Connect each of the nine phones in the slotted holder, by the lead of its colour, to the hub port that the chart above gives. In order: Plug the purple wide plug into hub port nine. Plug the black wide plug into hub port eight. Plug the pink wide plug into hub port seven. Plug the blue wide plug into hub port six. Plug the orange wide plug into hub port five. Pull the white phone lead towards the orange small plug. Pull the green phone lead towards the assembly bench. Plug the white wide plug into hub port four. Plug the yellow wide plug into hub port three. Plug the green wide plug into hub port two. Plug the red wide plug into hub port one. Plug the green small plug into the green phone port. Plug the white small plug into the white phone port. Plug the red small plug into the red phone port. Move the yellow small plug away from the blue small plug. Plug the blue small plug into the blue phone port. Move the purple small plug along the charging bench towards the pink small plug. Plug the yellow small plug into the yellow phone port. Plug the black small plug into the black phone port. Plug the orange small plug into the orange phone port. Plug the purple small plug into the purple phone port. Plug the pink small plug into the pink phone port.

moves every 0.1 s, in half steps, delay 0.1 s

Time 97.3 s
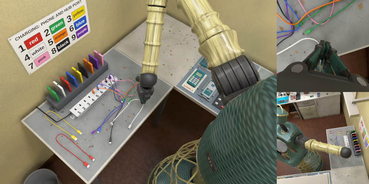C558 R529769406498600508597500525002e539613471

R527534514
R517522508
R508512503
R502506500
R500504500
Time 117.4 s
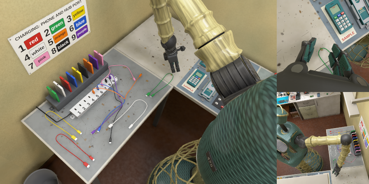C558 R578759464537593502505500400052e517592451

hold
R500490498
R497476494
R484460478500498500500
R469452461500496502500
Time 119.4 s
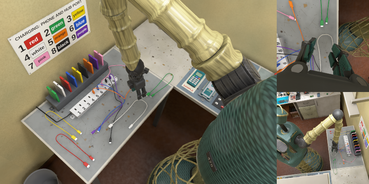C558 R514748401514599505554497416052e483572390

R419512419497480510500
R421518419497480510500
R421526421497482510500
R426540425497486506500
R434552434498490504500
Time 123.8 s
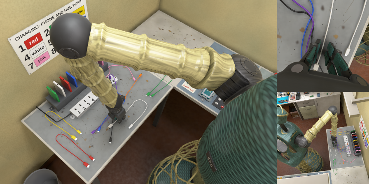C558 R492776378510599512575500433024e465601354

R476500476496502504500
R478500478496504504500
R482500480496504504500
R485500485
R491500489498500502500
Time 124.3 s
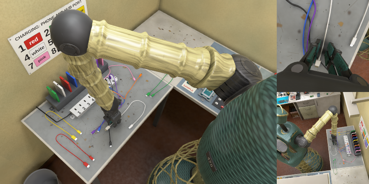C558 R487776373508599508573500431023e465600355

hold
hold
R500500500500502500489
hold
hold
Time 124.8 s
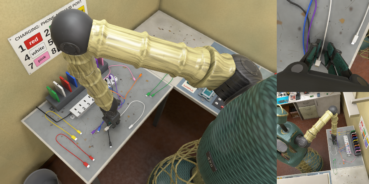C558 R486776372508599508572500431012e465600355

hold
hold
hold
R502500500500500500512
hold
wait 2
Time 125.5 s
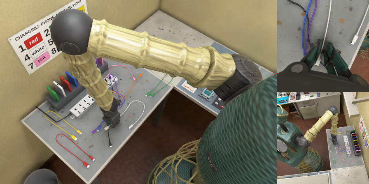C558 R486776372508599508572500431024e465600355

R500490500500500500527
R498474498
R491458493498504502500
R477444486496512504500
R473460484496516504500
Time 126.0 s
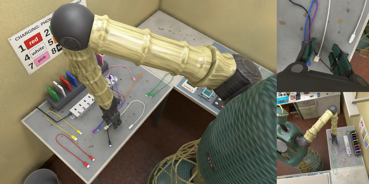C558 R485770371507600506571500429051e469590358

R483502488
R492524495
hold
R500502498500500502500
hold
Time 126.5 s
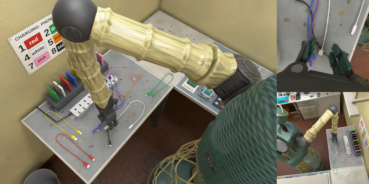C558 R481769369506600505566500425051e468591359

hold
R498504498500500500473
R496508498
R498512498
R498518496500502500500
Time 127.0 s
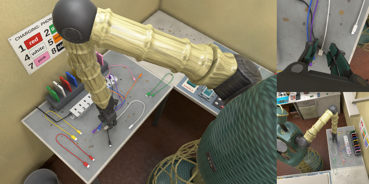C558 R481770369505600505566500425024e468593358

R498522496
R498522496
R498516498
R500510500
hold
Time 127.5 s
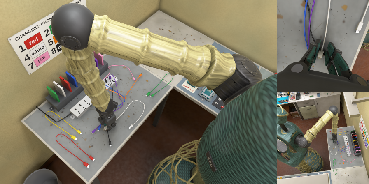C558 R480776368505600505566500425024e466598358

hold
hold
R500500500500500500488
hold
hold
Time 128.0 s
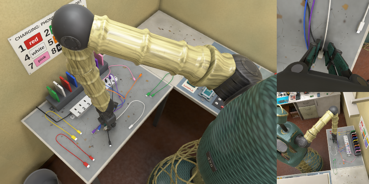C558 R481776368505600504566500425021e466598358

hold
hold
hold
R500490500500500500490
R498474502
R493454511502498498500
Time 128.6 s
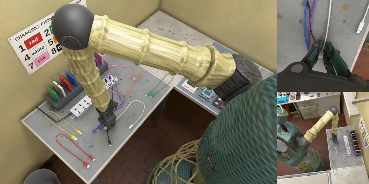C558 R481774368505600504566500425015e467596359

R484440523509494493500
R473438536520490482500
R462446545535488471500
R454458546543486466500
R454468544546488462500
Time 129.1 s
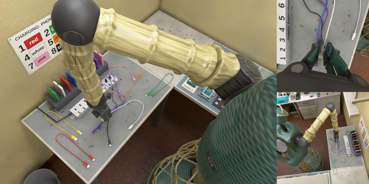C558 R474760378520596522572502430015e471587338

R456476546546488460500
R454482548546490460500
R454486546546492460500
R452490544548492460500
R454494544548494462500
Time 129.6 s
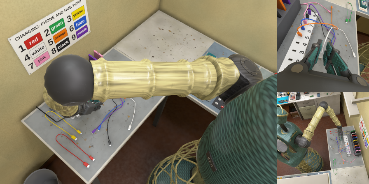C558 R461754391547566558578500437015e469611314

R456496544549496464500
R453500550549498464500
R453506552547498466500
R461522553532498477500
R470536546517498487500
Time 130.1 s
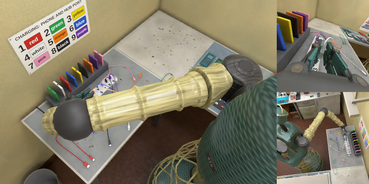C558 R449754404560519577579500438015e466646314

R483536529
R495530512502498500500
R502518502
R502506498
hold
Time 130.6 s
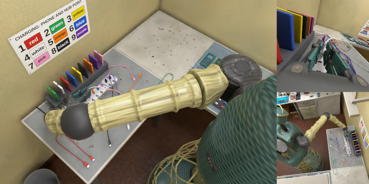C558 R446761409560514579579500439015e466655318

hold
hold
hold
hold
R503502494500502498507
